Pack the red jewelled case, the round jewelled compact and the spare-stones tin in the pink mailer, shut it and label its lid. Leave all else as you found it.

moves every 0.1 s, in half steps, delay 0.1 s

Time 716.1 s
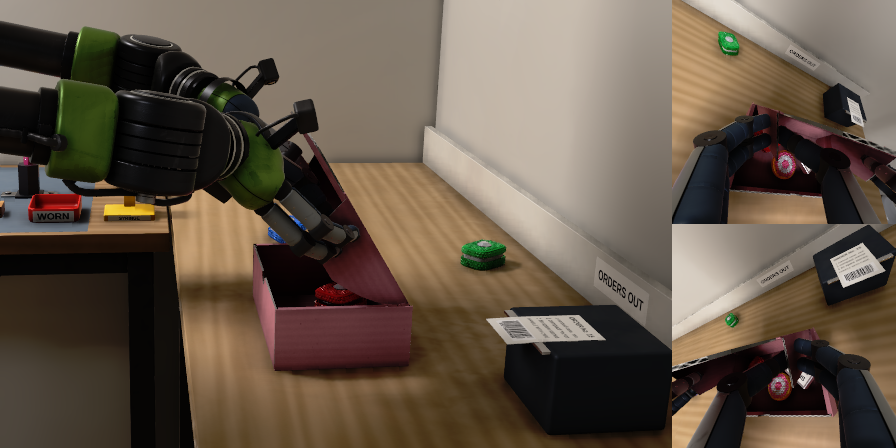C516 R501566489572556540518540410001t500502642i512518647m488521646e386515424 L494566527582557492520458412002t500497642i512478647m488479645e364514539

R472546494511500453500 L470544494509500452500
R476546496509500452500 L474546495510500450500
R481544495508502454500 L478544496509500452500m500501500
R489532496507502464500 L486532497507500464500t500496498
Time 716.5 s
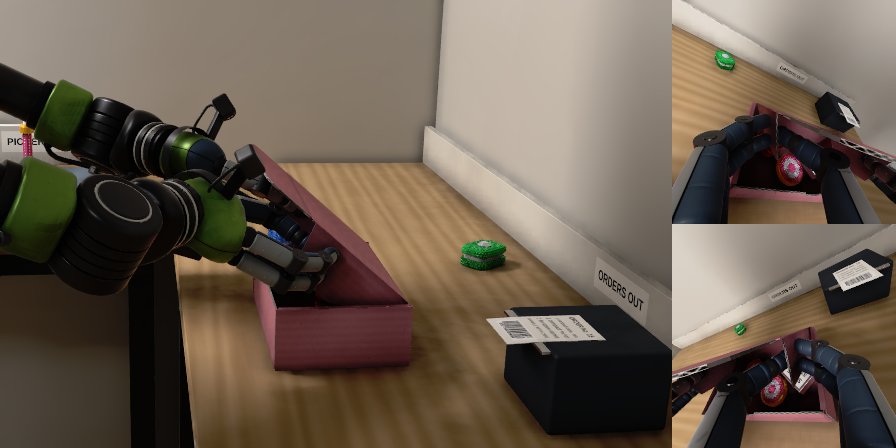C516 R496572488584534542528539412001t500502642i512518646m488521646e387515423 L489572527594533494509458410002t500497642i512478647m488480645e363514540

R494518498
L498506499503500491500
L499502497501500496500
L499500497
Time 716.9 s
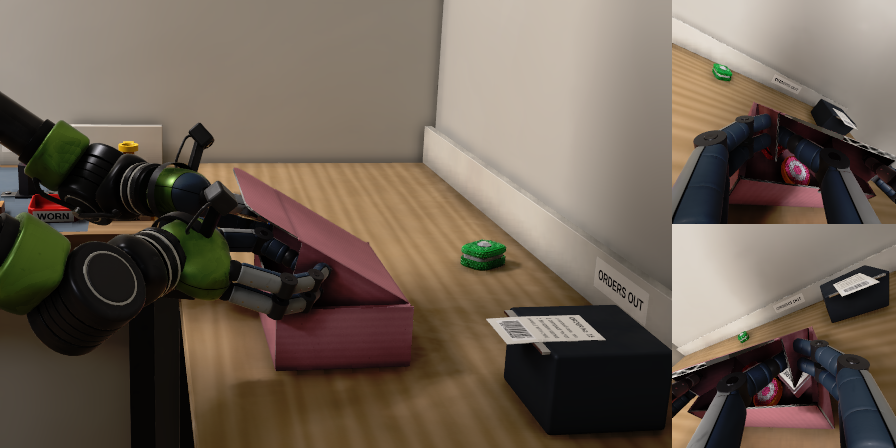C516 R495576487589519542533537413000t500502642i512517646m488521646e391516424 L488576527598519495503460408001t500497642i512479647m488479645e368516541

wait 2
Rt500502499i500494499m500499500
Rt500501500i500499500m500499500
Rt500499500i500501500m500501500
Rt500497500i500503500m500503500
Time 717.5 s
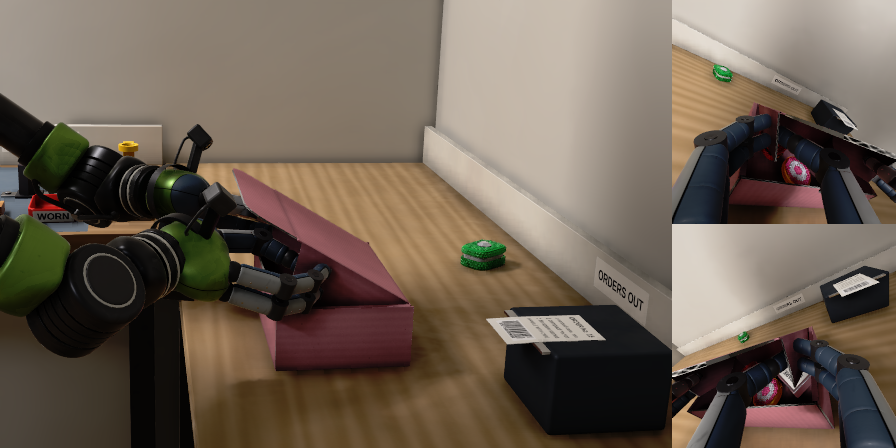C516 R495576487589519542533536413001t500501642i512518647m488521646e391516424 L488576527598518495503460408001t500497642i512479647m488479645e368516541

Rt500496500i500503500m500504500 Lt500496498i500511497m500502500
R500500500t500488501i500506499m500508500
Rt500474502i500515499m500518500 Lt500495498
Rt500469503i500525499m500528500 Lm500503499
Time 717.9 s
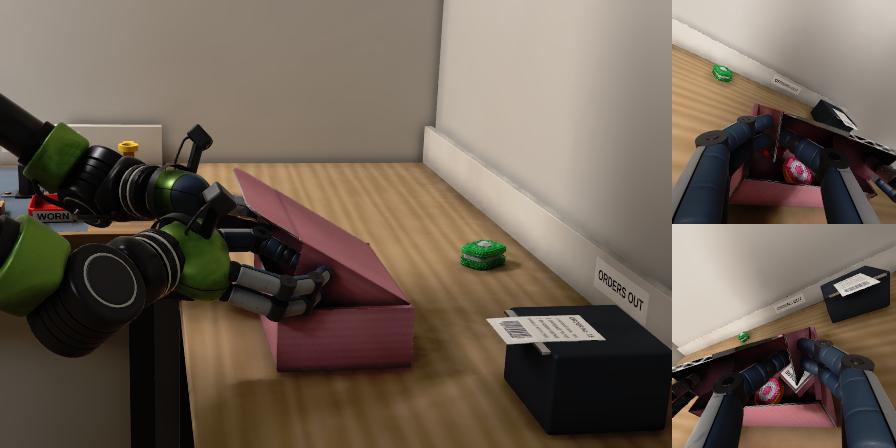C516 R495576487589519542534536413011t500497643i512523647m488526646e391516424 L488576527598518495503460408000t500497642i512480646m488479646e368516541

Rt500473502i500523499m500528499 Lt500494497m500504499
Ri500509500m500523498
Ri500497500m500507499
Rt500497500i500492501m500492501
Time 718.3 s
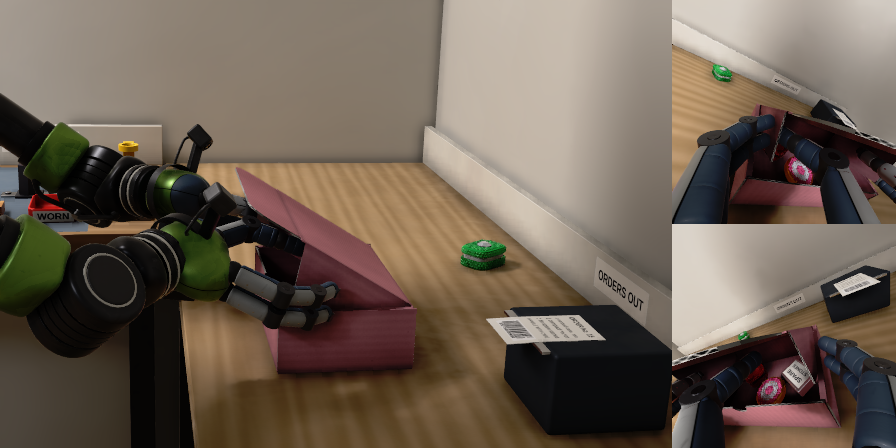C516 R495576487589519542534536413068t500465646i512545646m488555646e391516424 L488576526598518495503460408000t500497643i512482646m488479646e368516541

Rm500486501
Ri500496500m500486501
Rm500489500
Rm500491500
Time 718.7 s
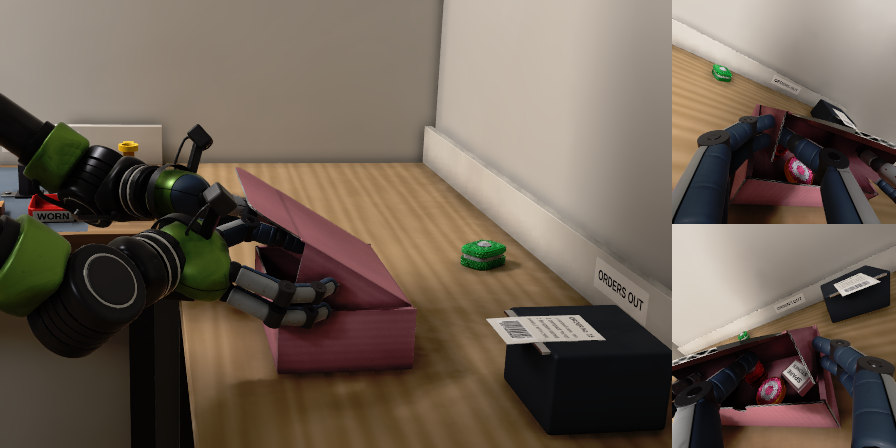C516 R495576487589519542534537413062t500462646i512538647m488546646e391516424 L488576526598518495503460408000t500497643i512482646m488479646e368516541

Rm500492500
Rm500493500
R496498494m500494500
R491490478m500494500
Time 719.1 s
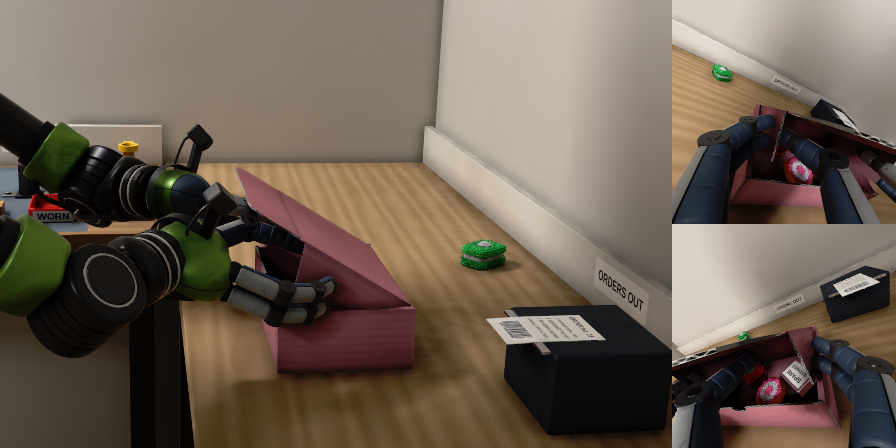C516 R495576487589519542534536413059t500462646i512537647m488540646e391516424 L488576526598518495503460408000t500497643i512482646m488479646e368516541

R484484462494498504500m500495500
R478478454483498513500m500498500
R475476451473498522500m500501500
R479476452465496526500m500502500 Lt500493496i500507498
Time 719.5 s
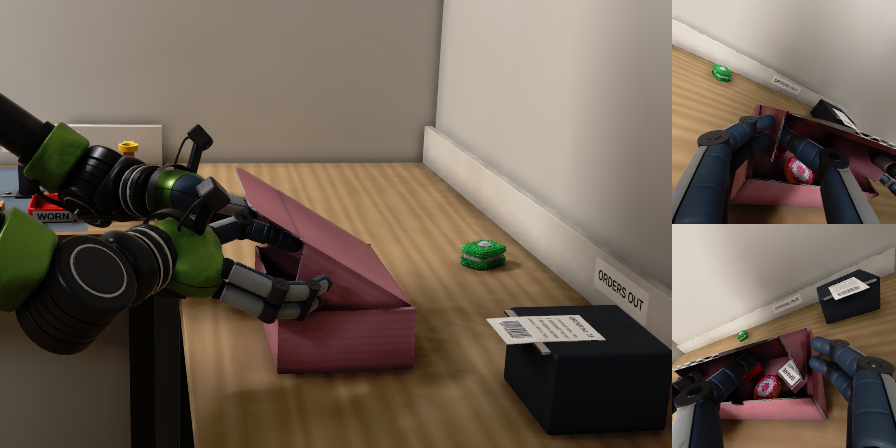C516 R493574483588522543534535412057t500462646i512537647m488535647e385514426 L488576526598518495503460408000t500497643i512482646m488479646e368516541

R487476455461496526500
R496478458457494525500
R505480463456490522500
R512484468455486518500
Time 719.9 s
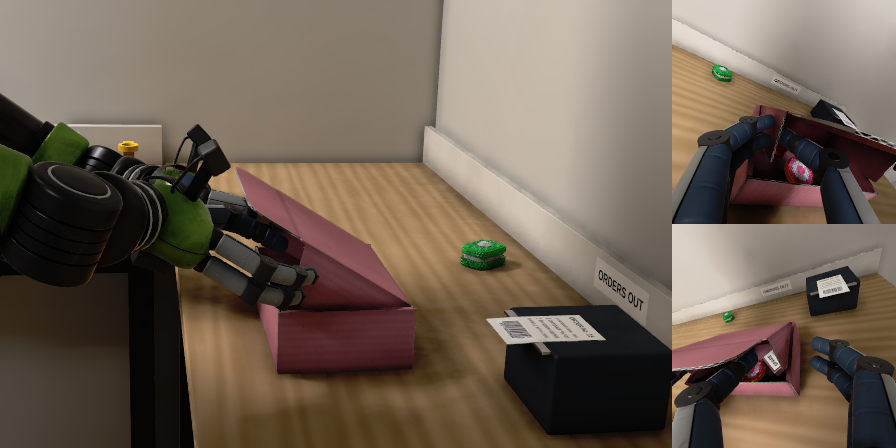C516 R490571475582542538532521408057t500462646i512537647m488536647e375510430 L488576526598518495503460408000t500497642i512482646m488479646e368516541

R517486472457480514500
R522484476459476508500
R524480481462470505500
R524474485465464502500
